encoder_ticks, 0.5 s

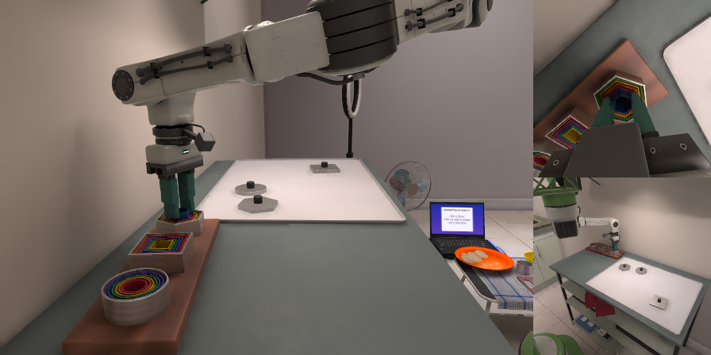R joints -70 77 97 80 -78 -81 2, 800 235 68, 0 0 -100, -24 -97 0, 30. Torso joints 434. Base. Camera 446 818 289, 29 -92 -25, -96 -29 -3
1251,2927,3148,2959,1157,1122,2072,30,434,0,0,2048

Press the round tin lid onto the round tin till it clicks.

1250,2942,3141,2974,1145,1111,2061,45,435,0,0,2048
